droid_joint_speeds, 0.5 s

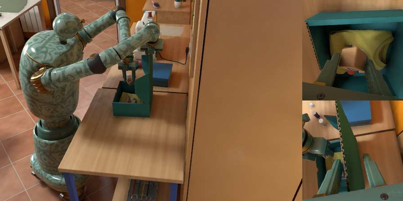R joints 131 8 -85 43 -91 115 -88, 631 -10 339, -6 53 -84, 100 7 -3, 37. L joints 142 23 -119 111 134 -69 172, 491 53 130, 6 -15 -99, 97 -21 9, 44. Torso joints 161. Base. Camera 805 -1396 1026, -10 81 -58, 99 13 0

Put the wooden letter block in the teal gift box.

[0.00, 0.01, 0.00, 0.02, 0.00, 0.00, 0.01, 0.66, -0.32, -0.17, -0.10, -0.23, -0.30, 0.19, -0.05, 0.65, 0.000, 0.000, 0.000, 0.000]
